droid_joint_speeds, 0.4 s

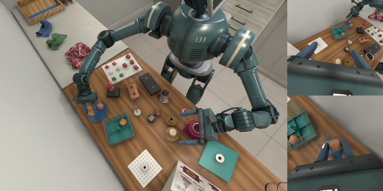R joints 65 49 -66 72 -94 59 -24, 628 -299 76, 42 35 -84, 64 -77 0, 40. L joints 39 49 -13 116 -91 77 -23, 479 188 268, 43 -71 -56, -88 -46 -10, 110. Torso joints 417. Base. Camera 688 193 866, -35 -33 -88, -58 81 -7

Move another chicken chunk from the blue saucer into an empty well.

[0.26, -0.05, -0.08, 0.66, -0.53, 0.27, 1.32, 0.67, 0.00, 0.00, 0.00, 0.00, 0.00, 0.00, 0.00, 0.00, 0.000, 0.000, 0.000, 0.000]
